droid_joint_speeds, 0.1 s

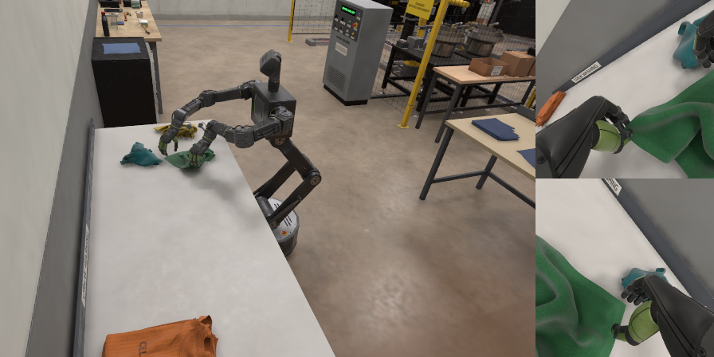R joints 72 22 -76 75 57 -61 28, 612 -50 866, -3 -1 -100, 90 44 -3, 49, tips 15 15 124, 21 79 125, 4 79 125, -13 80 122, -28 82 109. L joints 95 34 -108 114 48 -88 110, 504 146 898, 8 4 -100, -91 -41 -8, 1, tips 18 -43 122, 22 -60 126, 4 -58 125, -12 -54 122, -28 -55 109. Torso joints 385. Base. Camera 803 1807 2001, -33 -75 -58, -93 35 8

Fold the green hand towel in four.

[-0.09, -0.01, -0.02, -0.04, -0.07, 0.09, 0.00, 0.48, 0.000, 0.000, 0.000, 0.000, 0.000, 0.000, 0.000, 0.000, 0.000, 0.000, 0.000, 0.000, 0.000, 0.000, 0.000, 0.00, 0.00, 0.00, 0.00, 0.00, 0.00, 0.00, 1.00, 0.000, 0.000, 0.000, 0.000, 0.000, 0.000, 0.000, 0.000, 0.000, 0.000, 0.000, 0.000, 0.000, 0.000, 0.000, 0.000, 0.000, 0.000, 0.00]
